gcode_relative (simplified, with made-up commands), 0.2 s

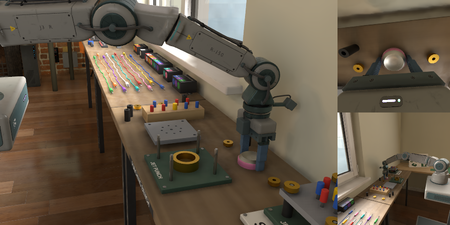R 743 -195 13, 0 0 -100, 3 -100 0, 70. Base. Camera 327 -883 428, 25 90 -35, 96 -26 2

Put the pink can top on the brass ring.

G91 G1 X-1.9 Y0.4 Z9.8 A0.0 B0.0 C0.0 S66.9
